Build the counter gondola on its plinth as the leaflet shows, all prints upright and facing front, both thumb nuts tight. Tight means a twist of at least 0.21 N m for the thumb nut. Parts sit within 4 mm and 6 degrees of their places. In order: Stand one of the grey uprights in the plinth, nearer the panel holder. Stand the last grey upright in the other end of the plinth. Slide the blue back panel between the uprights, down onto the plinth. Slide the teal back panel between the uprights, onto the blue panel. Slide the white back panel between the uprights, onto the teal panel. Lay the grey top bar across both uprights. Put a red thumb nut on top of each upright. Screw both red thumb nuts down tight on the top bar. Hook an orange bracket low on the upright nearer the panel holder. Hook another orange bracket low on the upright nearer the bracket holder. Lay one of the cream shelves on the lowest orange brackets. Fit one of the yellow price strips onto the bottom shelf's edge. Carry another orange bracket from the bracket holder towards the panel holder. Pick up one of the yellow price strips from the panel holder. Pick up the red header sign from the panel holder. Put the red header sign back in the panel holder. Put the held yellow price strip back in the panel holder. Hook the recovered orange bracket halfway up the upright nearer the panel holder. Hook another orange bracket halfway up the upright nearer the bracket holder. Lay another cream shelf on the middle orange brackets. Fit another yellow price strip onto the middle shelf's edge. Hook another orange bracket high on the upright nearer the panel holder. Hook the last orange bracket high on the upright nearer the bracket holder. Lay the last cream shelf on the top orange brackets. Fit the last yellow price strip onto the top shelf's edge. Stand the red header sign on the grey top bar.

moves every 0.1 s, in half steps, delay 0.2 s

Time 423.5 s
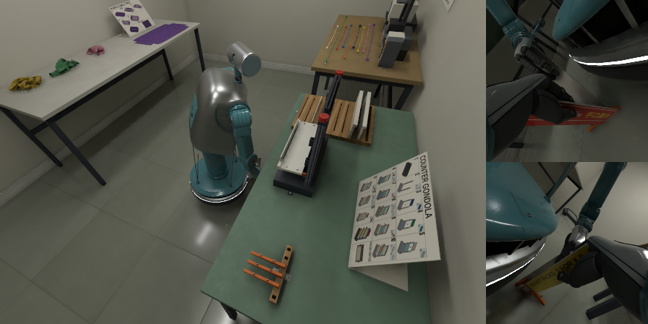C547 R507846541502592538485463591000t515537624i524552625m507552625e495746482 L507857564525596492476514596000t515462625i524448625m507446625e471746598

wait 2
R500496500 L500496500
R500494500504500500500 L500494500497500501500
R500492500 L500494500
R499492502 L501494498496500499500
R499492502 L499494497
R499492502504500501500 L498492499
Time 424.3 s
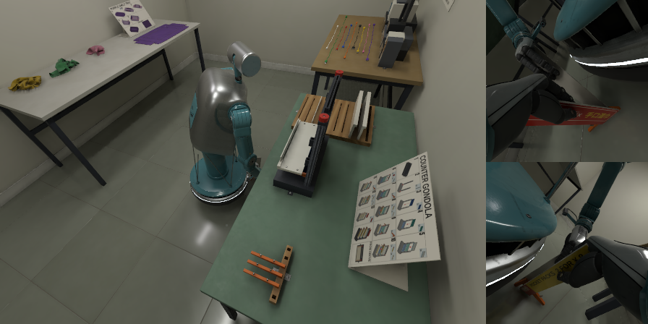C547 R507845541503592539485462591000t516537624i524552625m507552625e493746481 L507856565525597491476515596000t515462625i524448625m507446625e469746599

R500488500 L500488500
R500482500 L500482500
R499478502i499495498 L500480500
R499478502 L501478498
R499478502 L501478498
